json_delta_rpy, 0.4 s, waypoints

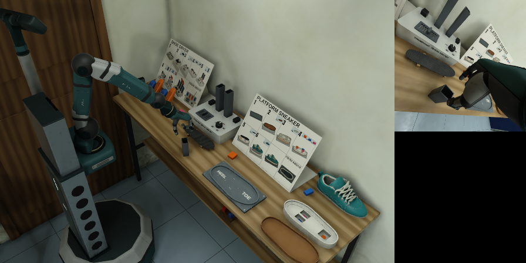R 454 -233 146, -4 -10 -99, 92 -40 0, 38, tips 15 10 124, 15 83 125, 7 43 74. Base. Camera -359 -1395 1370, 46 60 -66, 78 -63 -2

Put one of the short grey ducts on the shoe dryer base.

{"arm": {"position": {"x": -2.7, "y": -3.0, "z": -1.4}, "rotation": {"roll": -0.1, "pitch": -0.2, "yaw": -0.1}, "thumb": {"thumb_x": 0.0, "thumb_y": 0.1, "thumb_z": 0.0}, "index": {"index_x": 0.0, "index_y": 0.2, "index_z": 0.0}, "middle": {"middle_x": 0.0, "middle_y": 0.0, "middle_z": -0.7}}, "base": {"forward": -0.1, "left": 0.0, "turn_left": 0.0}}
